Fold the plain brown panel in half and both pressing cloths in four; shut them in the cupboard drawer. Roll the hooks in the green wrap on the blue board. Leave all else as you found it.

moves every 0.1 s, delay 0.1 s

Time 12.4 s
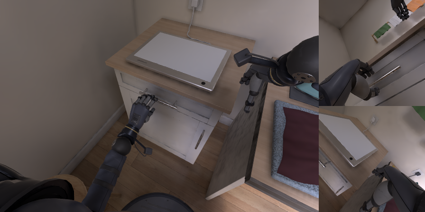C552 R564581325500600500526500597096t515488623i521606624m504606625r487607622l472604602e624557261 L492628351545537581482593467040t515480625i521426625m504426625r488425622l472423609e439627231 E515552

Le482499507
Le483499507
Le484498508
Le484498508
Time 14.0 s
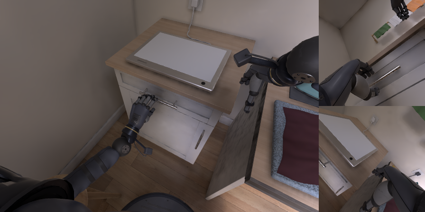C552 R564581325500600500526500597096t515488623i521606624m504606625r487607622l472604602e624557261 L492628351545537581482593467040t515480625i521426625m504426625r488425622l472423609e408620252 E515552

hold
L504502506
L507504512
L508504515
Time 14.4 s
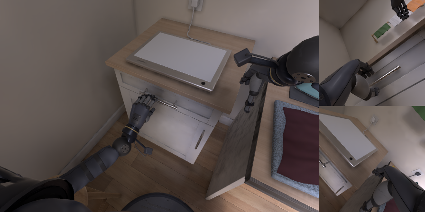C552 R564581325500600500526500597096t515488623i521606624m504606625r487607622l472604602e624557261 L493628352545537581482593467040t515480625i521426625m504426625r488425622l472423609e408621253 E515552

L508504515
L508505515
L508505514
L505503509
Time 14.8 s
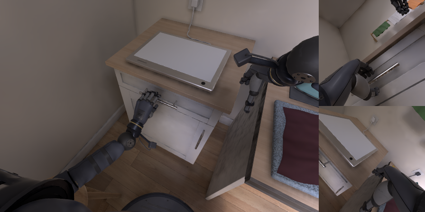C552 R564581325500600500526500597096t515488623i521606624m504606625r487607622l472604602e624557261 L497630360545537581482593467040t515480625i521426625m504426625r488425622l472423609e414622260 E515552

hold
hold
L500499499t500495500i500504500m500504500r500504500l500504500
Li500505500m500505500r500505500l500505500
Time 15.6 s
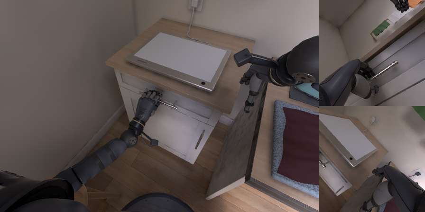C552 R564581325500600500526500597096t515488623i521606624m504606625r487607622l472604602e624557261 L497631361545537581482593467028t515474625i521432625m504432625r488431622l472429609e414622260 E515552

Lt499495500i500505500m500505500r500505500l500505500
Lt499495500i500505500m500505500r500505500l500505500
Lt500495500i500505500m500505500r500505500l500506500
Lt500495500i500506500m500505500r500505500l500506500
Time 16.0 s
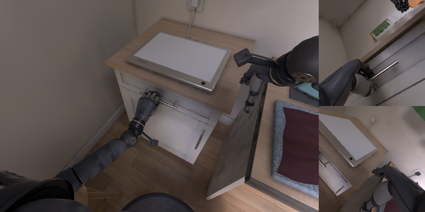C552 R564581325500600500526500597096t515488623i521606624m504606625r487607622l472604602e624557261 L497631361545537581482593467015t515468625i521438626m504438625r488438622l472435609e414622260 E515552

Lt500495500i500506500m500505500r500505500l501506500
Lt500495500i500506500m500505500r500505500l501506500
Lt500495500i500506500m500505500r500505500l501501500
Lt500496500r500501500l500501499
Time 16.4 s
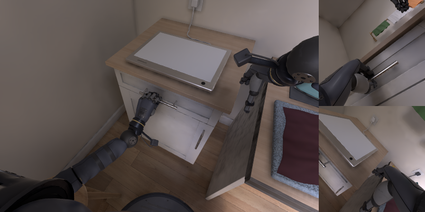C552 R564581325500600500526500597096t515488623i521606624m504606625r487607622l472604602e624557261 L497630361545537581482593467002t515462625i521445626m504444626r488443622l472442610e414622260 E515552

Lt502483494i499510496m500503498r500503499l500503499
Lt504468483i499519490m500506495r500505498l500502499
Lt506459474i498524486m500509494r501507497l501503499
Lr501507497l502504499
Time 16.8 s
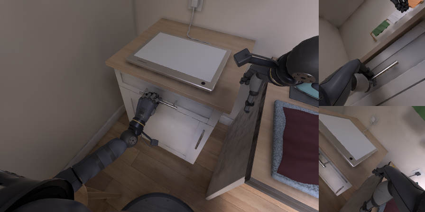C552 R564581325500600500526500597096t515488623i521606624m504606625r487607622l472604602e624557261 L498631361545537581482593467000t515458624i519447626m504449624r487445622l472442609e414622260 E515552

Lt507463477i502523488
Lm501507497l501505499
Li498522489
hold
Lm501506497
L499498498l501505499
L497498494i498523488
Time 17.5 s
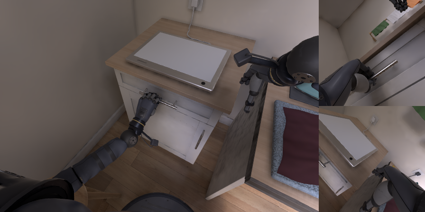C552 R564581325500600500526500597096t515488623i521606624m504606625r487607622l472604602e624557260 L498631361545538581481593468000t515457623i521448625m503451623r487447621l472441609e414622260 E515552

L494498490
L493498487r501506497
L491498484
L488498477
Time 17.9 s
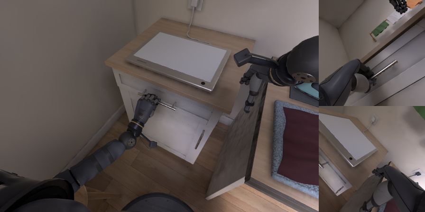C552 R564581325500600500526500597096t515488623i521606624m504606625r487607622l472604602e624557260 L496631358545538581481593468000t515457623i521448625m503451623r488447622l472441610e412622258 E515552

L485498472e481493481
L484498470
L485499471t505464478m501505497l501506498
L485499472
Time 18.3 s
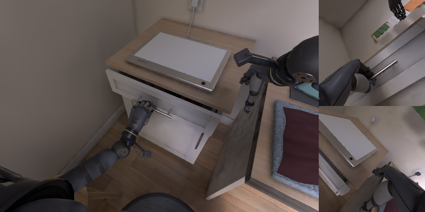C552 R564581325500600500526500597096t515488623i521606624m504606625r487607622l472604602e624557260 L490631348545538581481593468000t515457623i521448625m503451623r488447621l472442610e406619251 E515552

L485498472
L485499471
L486499471l501505499
L486499471
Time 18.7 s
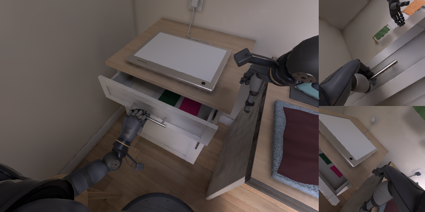C552 R564581325500600500526500597096t515488623i521606624m504606625r487607622l472604602e624557260 L484631337545538581481593468000t515457623i521448625m504451623r488447621l472442609e398615243 E515552

L486498471
L486498471m501505498e482483486
L486499471l501506498e482482488
L486499470
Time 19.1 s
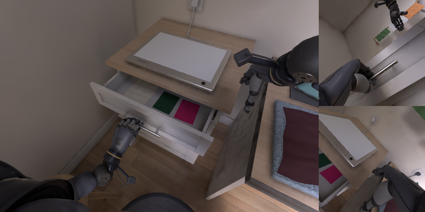C552 R564581325500600500526500597096t515488623i521606624m504606625r487607622l472604602e624557260 L478631326545538581481593468000t515457623i520448625m504451624r488447621l472442609e391608237 E515552

L487499472m501507495
R500500499 L493498481
hold
Lm500506496l502505499
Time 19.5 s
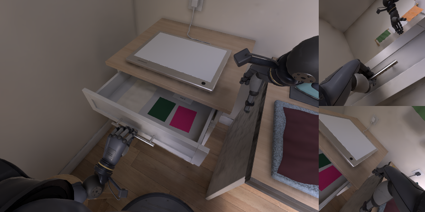C552 R564581325500600500526500597096t515488623i521606624m504606625r487607622l472604602e624557261 L473631318545538581481593468000t515457623i520449625m505452623r488447621l471442609e386602233 E515552

L502499498
L501499497
L498498492
L494498486
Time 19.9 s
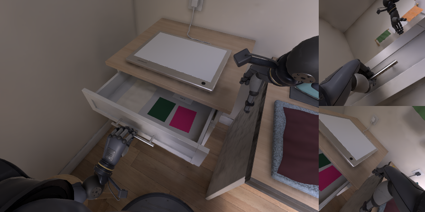C552 R564581325500600500526500597096t515488623i521606624m504606625r487607622l472604602e624557260 L473631317545537581481593468000t515457623i520448625m504451623r488447621l472442609e385602232 E515552

L491499482
L491499481t505464479m501507496
L491498482
L491498483
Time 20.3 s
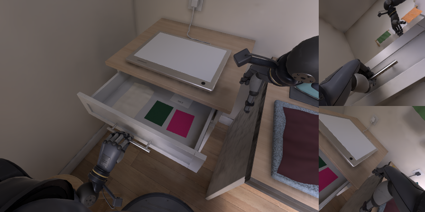C552 R564581325500600500526500597096t515488623i521606624m504606625r487607622l472604602e624557261 L469631311545537581481593468000t515457623i520449625m504452623r488447621l472442609e382598230 E515552

L491499483
L490499483
L491499485
L493498487
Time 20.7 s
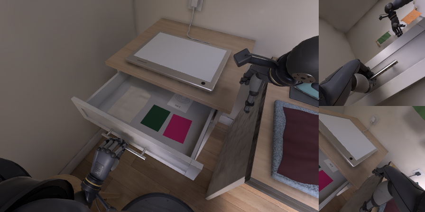C552 R564581325500600500526500597096t515488623i521606624m504606625r487607622l472604602e624557261 L465631305545538581481593468000t515457623i520449625m503452623r488447621l472442609e379593228 E515552

L494499489m501507495
L493499489
L493499488t505465479
L493499488
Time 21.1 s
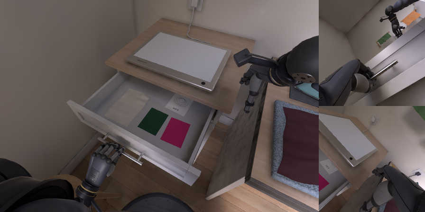C552 R564581325500600500526500597096t515488623i521606624m504606625r487607622l472604602e624557260 L463631300545538581481593468000t514457623i520449625m502452622r488448621l472442609e378590227 E515552

L493499489i498522489m503508495
L493499489
L493499489l501506498e495492501
L494499488m498506497
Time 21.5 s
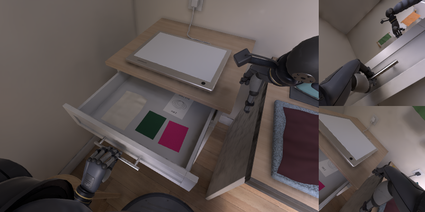C552 R564581325500600500526500597096t515488623i521606624m504606625r487607622l472604602e624557260 L460631296545537581481593468000t516457623i522449625m508452623r488448621l473442609e376587226 E515552

L494499488m497505497r500504498
L494499488
L496499492m499506496l501505499
L498499496r501505498
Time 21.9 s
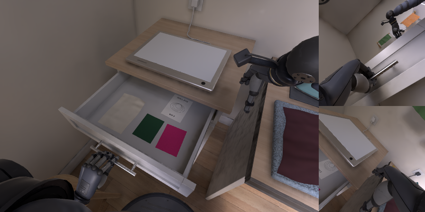C552 R564581325500600500526500597096t515488623i521606624m504606625r487607622l472604602e624557261 L458631292545538581481593468000t515457623i522449625m504452623r487448621l472442609e375584226 E515552

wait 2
Lt502481492i498511495m501503498r500502499l501503499
Lt501500500i500501500m501500500r499500500l500500499
Lt500501500i500499500m500499500r500498500l500498500
Lt500502500i501498500m499497500r500497500l500497500
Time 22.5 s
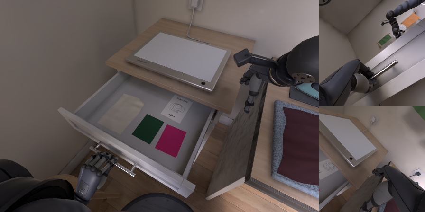C552 R564581325500600500526500597096t515488623i521606624m504606625r487607622l472604602e624557261 L458631292545537581481593468000t515458624i521448625m505451623r487447621l472442609e374584226 E515552

Lt500503500i500497500m499496500r500496500l500496500
Lt500508500i500491500m499490501r500495500l500493500
Lt500517500i500483500m500481501r500484500l499487500
Lt500517500i500482500m500480501r501487500l500486500
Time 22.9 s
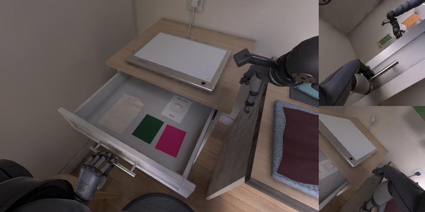C552 R564581325500600500526500597096t515488623i521606624m504606625r487607622l472604602e624557261 L458631291545537581482593467003t515463624i522443625m504446623r487443621l472437609e374584226 E515552

Lr501489500
Li499495500m500494501r500493500
Lt500503501l500499500
hold
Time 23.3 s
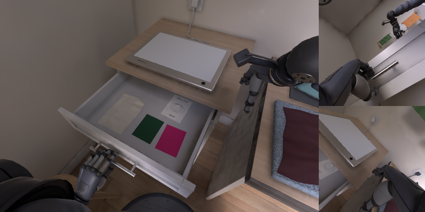C552 R564581325500600500526500597096t515488623i521606624m504606625r487607622l472604602e624557261 L458631291545537581482593467038t515479624i521426626m504426625r488427621l472423609e374584226 E515552

L498498496
L494495490
L491494484
L491493482e492485503
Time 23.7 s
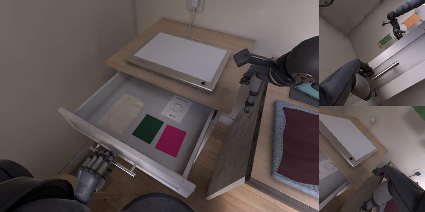C552 R564581325500600500526500597096t515488623i521606624m504606625r487607622l472604602e624557261 L457630289545537581482593467040t515481625i521426625m504426625r487425621l472423609e374582225 E515552

L493495487e493489507
L496498494
hold
hold
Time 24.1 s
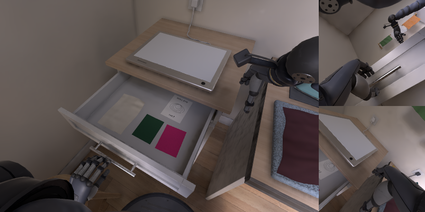C552 R564581325500600500526500597096t515488623i521606624m504606625r487607622l472604602e624557261 L454628284545537581482593467040t515481625i521426625m504426625r487425621l472423609e371578227 E515552

hold
R500498500 L500498500
R500492500e500492500 L500492500e500492500
R500484500e500484500 L500484500e500484500
R500477500e500478500 L500477500e499478500
